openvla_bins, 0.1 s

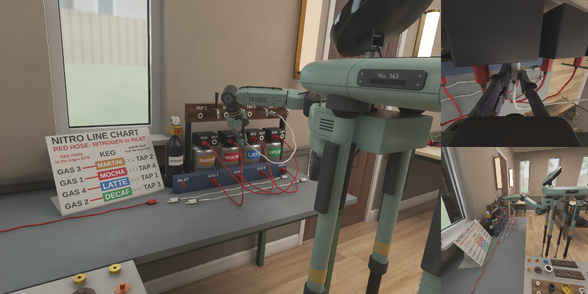R 106 -35 1390, 26 78 56, 80 -50 33, 19. Base. Camera 1271, 5 -97 -25

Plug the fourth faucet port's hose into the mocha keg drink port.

127 127 130 128 128 128 1 128 128 128
